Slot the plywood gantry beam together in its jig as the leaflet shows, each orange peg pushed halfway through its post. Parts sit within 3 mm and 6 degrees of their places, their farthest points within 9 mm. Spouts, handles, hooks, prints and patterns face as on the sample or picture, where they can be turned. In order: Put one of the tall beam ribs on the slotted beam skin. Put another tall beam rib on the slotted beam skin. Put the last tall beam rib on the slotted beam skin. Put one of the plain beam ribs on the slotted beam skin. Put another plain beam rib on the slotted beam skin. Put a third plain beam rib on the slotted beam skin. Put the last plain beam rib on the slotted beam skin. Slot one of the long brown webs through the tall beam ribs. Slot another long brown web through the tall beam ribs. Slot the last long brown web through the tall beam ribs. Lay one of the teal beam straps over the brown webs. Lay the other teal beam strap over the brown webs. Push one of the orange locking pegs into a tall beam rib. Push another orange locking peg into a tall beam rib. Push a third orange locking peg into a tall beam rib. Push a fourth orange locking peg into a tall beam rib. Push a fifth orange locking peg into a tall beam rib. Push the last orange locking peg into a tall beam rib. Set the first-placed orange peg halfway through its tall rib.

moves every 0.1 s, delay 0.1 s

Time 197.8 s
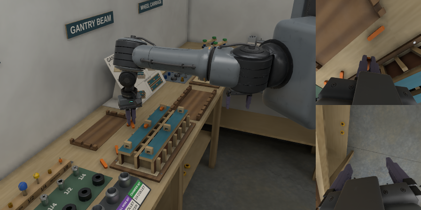C527 R600676583500600500600500500094e651639512 L469657525500600501596500529011e475559456

L546470484500504500500e496477484
L551482482499510499500e498486490
L551489482499522499500e499492494
L549492484499533500500e500492498
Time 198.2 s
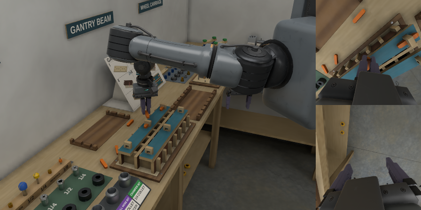C527 R600676583500600500600500500094e651639512 L486646519500600501598500522011e474553451

L543495486499537500500e502492503
L537500487499536500500
L529509490500525500500
L522516493500513499500
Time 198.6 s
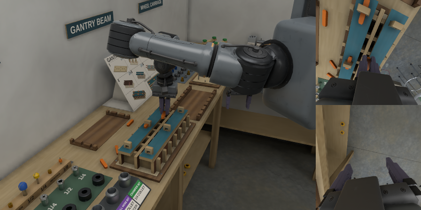C527 R600676583500600500600500500094e651639512 L507644512499600500594501466011e474550452

L513518496500506499500
L505516498500502500500
L501510500
L500504500
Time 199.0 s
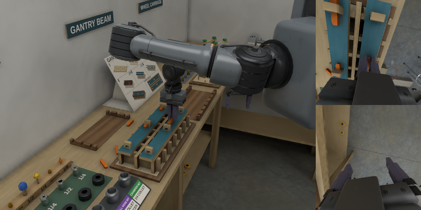C527 R600676583500600500600500500094e651639512 L512651511500600500591500458011e475553454

L500501500
hold
hold
L498502497
L496503493500499499500
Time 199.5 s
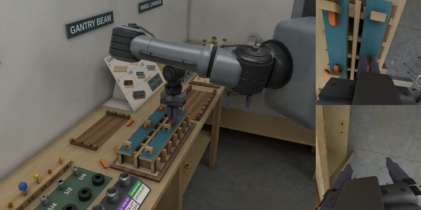C527 R600676583500600500600500500094e651639512 L512652511500600500591500459011e475554455

L495503490
L495502489
L494501487
L493501484500500500500
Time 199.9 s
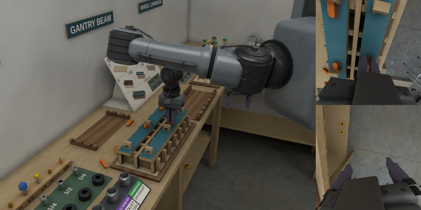C527 R601675583500600500600500500094e651639512 L510653507501600501591500459011e473555449

L491501481
L491501480e496498484
L491501481
L492501483
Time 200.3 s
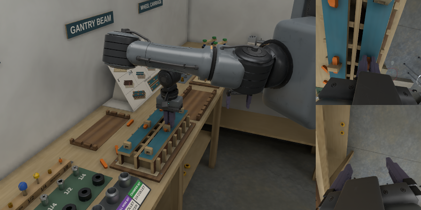C527 R601675584500600500600500500094e651639512 L508653502502600503591500459011e471555443

hold
L495501490
hold
hold
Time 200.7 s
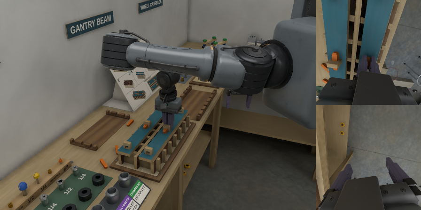C527 R601675584500600500600500500094e651639513 L507653500502600503591500459011e470555440

L498501495
L500501499
L502501504
L503501507
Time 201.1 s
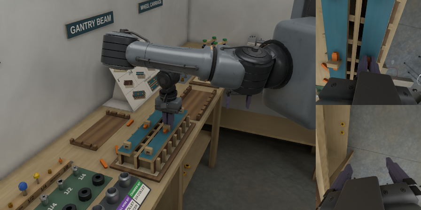C527 R600676583500600500600500500094e651639512 L507653500501600501591500459011e471555443

L503500507
L502500505501500500514
L502500504
hold
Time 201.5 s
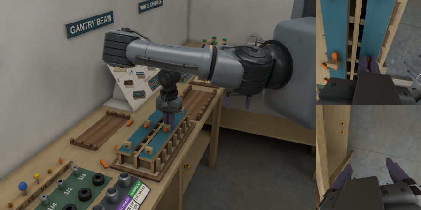C527 R600676583500600500600500500094e651639512 L507653501500600500591500459011e471555444

hold
hold
hold
hold
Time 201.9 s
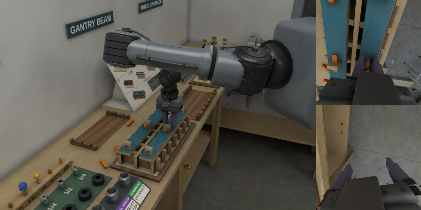C527 R600676583500600500600500500094e651639513 L508653502501600501591500459025e472555445

hold
L500493500
L499483500
L494471499
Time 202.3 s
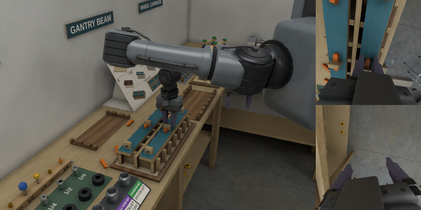C527 R601676583500600500600500500094e651639512 L508651502501600501591500459025e472554444

L486464498500499500500e500479485
L472476496499491500500e499481481
L458493494499482500500e497495478
L449507492499479500500e495508476
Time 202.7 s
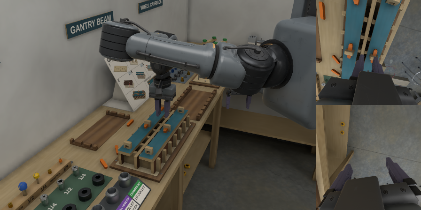C527 R600676583500600500600500500094e651639512 L499640501501600501595500468025e471548438

L444513491500479500500e497510480
L443515491500479500500
L443515491500479501500
L445517492499477501500
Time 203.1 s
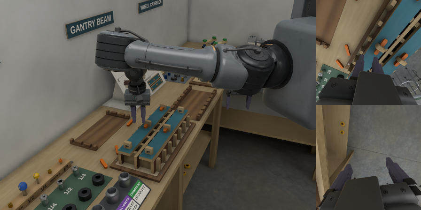C527 R600676583500600500600500500094e651639512 L471646497501600501600499504025e469553427

L451520493499477501500
L463528495500485501500
L475534496
L488530498
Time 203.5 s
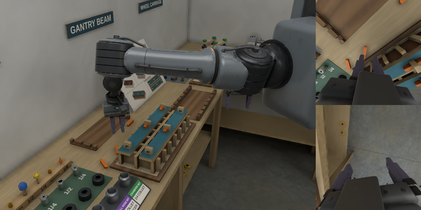C527 R600676583500600500600500500094e651639512 L455655494500600500596500527025e469556428

L497520500
L500510501
hold
L500501500
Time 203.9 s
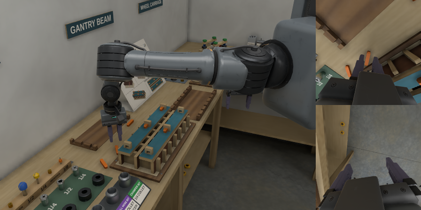C527 R600676583500600500600500500094e651639512 L453663494500600500596500526025e469560431

hold
hold
hold
L500504500
L500509500
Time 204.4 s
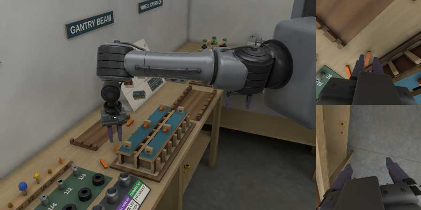C527 R600676583500600500600500500094e651639512 L453663494500600500596500526025e469560431

L501516501e500511504
L501521501
L501519500
L500512500
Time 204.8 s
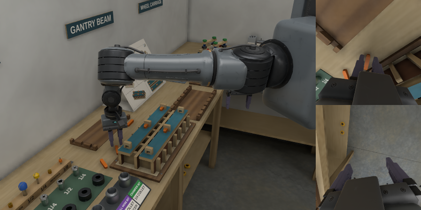C527 R600676583500600500600500500094e651639512 L453671494500600500596500526025e469564433

L500506500
hold
hold
L500500500501500500475
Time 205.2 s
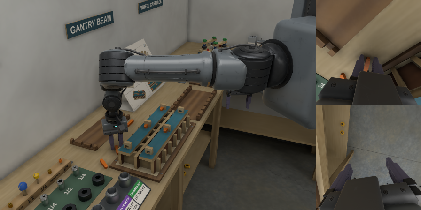C527 R600676583500600500600500500094e651639512 L453673494500600500596500526025e469565433

hold
L500500500
hold
hold
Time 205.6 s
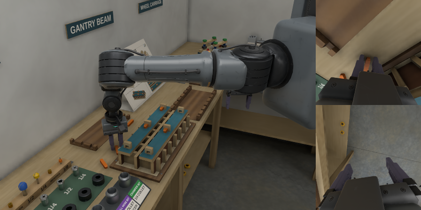C527 R600676583500600500600500500094e651639512 L453673494500600501596500526014e469565433

hold
hold
hold
L500492500
L501481499
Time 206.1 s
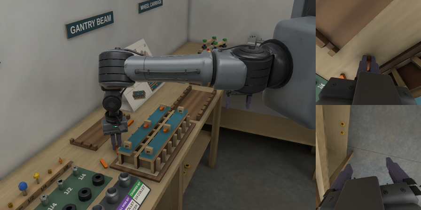C527 R600676583500600500600500500094e651639512 L453672494500600501596500526011e469565432

L505468497
L510460494499503499500
L517461490499514500500
L523468487499526500500
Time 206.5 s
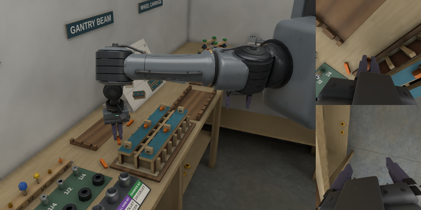C527 R600676583500600500600500500094e651639512 L457658493500600501598500522011e469561427

L530475483499533500500e501491477
L534480481500534500500e502495476
L530490483500530500500e502499481
L523500487499523499500
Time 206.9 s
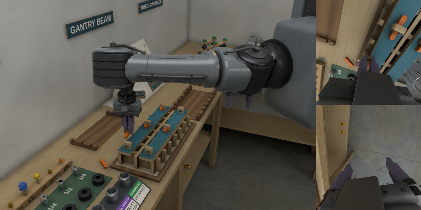C527 R600676583500600500600500500094e651639512 L470648485499600501597501474011e469558416

L514508493499513499500
L506512497
L502510499
L501505499
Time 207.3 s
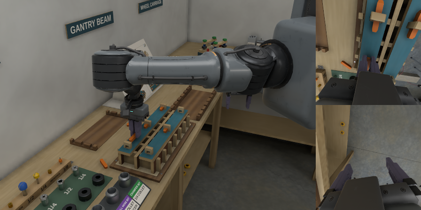C527 R600676583500600500600500500094e651639512 L475652482500600500591500458011e469559414

hold
hold
L498502498501500500500
L496504494
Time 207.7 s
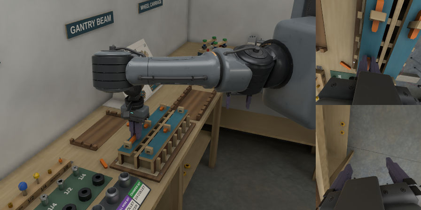C527 R600676583500600500600500500094e651639512 L475652482500600501591500458011e469559413

L495504490501499499500
L494502489
L494500487500500500500
L493501484
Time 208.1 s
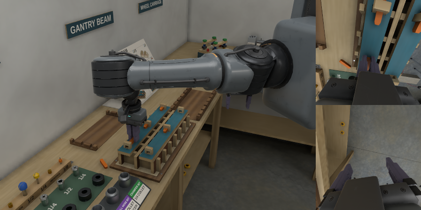C527 R601675583500600500600500500094e651639512 L473653478501600502591500459011e470560409

L491501481
L490501479
L491501481
L493501484
